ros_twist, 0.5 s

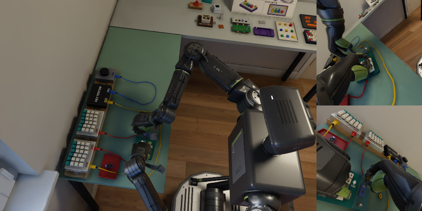R 482 -165 47, 2 0 -100, 98 -21 2, 6, tips 14 38 123, 24 57 124, 6 62 125, -10 40 59, -21 40 53. L 445 -60 11, -1 -11 -99, 5 99 -11, 0, tips 33 -78 94, 29 -111 121, 6 -40 64, -10 -38 59, -22 -38 55. Base. Camera 379 390 1140, 3 -55 -84, -99 -12 4

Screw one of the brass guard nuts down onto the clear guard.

right_twist: {linear: {x: 0.004, y: 0.006, z: 0.000}, angular: {x: -0.05, y: -0.01, z: -1.94}}
right_gripper: {position: 0.000}
right_thumb: {thumb_x: 0.004, thumb_y: 0.001, thumb_z: 0.000}
right_index: {index_x: 0.000, index_y: 0.000, index_z: 0.000}
right_middle: {middle_x: 0.000, middle_y: -0.003, middle_z: -0.002}
right_ring: {ring_x: 0.000, ring_y: 0.002, ring_z: -0.004}
right_little: {little_x: -0.001, little_y: 0.003, little_z: -0.005}
left_twist: {linear: {x: 0.001, y: 0.002, z: 0.000}, angular: {x: 0.00, y: 0.00, z: 0.00}}
left_gripper: {position: 0.000}
left_thumb: {thumb_x: 0.000, thumb_y: 0.000, thumb_z: 0.000}
left_index: {index_x: 0.000, index_y: 0.004, index_z: 0.000}
left_middle: {middle_x: 0.000, middle_y: 0.000, middle_z: 0.000}
left_ring: {ring_x: 0.000, ring_y: 0.000, ring_z: 0.000}
left_little: {little_x: 0.000, little_y: 0.000, little_z: 0.000}
cmd_vel: {linear: {x: 0.000, y: 0.000}, angular: {z: 0.000}}
